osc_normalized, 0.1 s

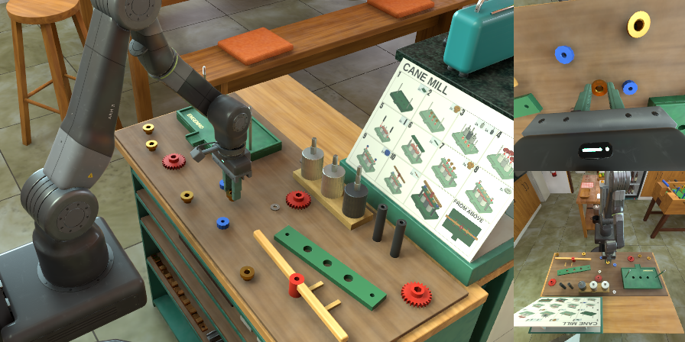R 469 3 52, 0 0 -100, 0 100 0, 29. Base. Camera -90 -961 1019, 43 65 -63, 84 -54 1

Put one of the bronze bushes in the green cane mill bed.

[0.012, 0.089, 0.080, 0.000, 0.000, 0.000, 1.00, 0.000, 0.000, 0.000]
